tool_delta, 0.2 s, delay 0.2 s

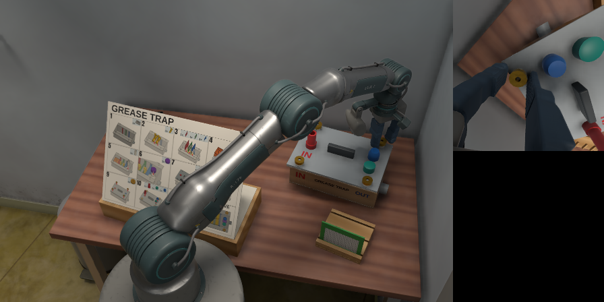R 389 1057 1034, 0 100 1, -94 1 -34, 35. Base. Camera 1197, -4 72 69, 100 6 0

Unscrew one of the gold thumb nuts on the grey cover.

R493495500499500561488
